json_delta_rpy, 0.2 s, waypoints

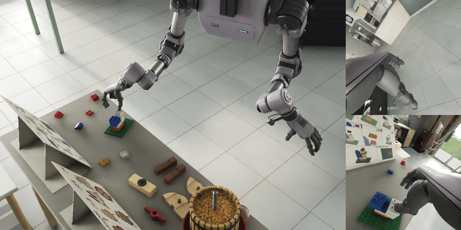R 344 -461 108, 22 -1 -98, 11 -99 3, 51, tips 15 14 124, 23 79 125, 5 80 125, -11 40 66, -27 38 59. L 204 379 111, -18 7 -98, -24 -97 -3, 96, tips 15 12 123, 26 -105 124, 5 -106 125, -16 -106 122, -40 -102 103. Base. Camera 1364 515 1212, -64 -41 -65, -50 87 -5

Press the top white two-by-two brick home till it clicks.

{"right": {"position": {"x": 0.9, "y": -3.7, "z": -6.6}, "rotation": {"roll": -0.2, "pitch": 1.6, "yaw": 0.1}, "thumb": {"thumb_x": 0.2, "thumb_y": -0.6, "thumb_z": 0.0}, "index": {"index_x": 0.2, "index_y": 0.7, "index_z": 0.0}, "middle": {"middle_x": 0.0, "middle_y": 0.1, "middle_z": 0.0}, "ring": {"ring_x": -0.1, "ring_y": 0.3, "ring_z": -0.2}, "little": {"little_x": -0.1, "little_y": -0.2, "little_z": -0.1}}, "left": {"position": {"x": -0.5, "y": 0.0, "z": -0.1}}, "base": {"forward": 0.0, "left": 0.1, "turn_left": 0.0}}
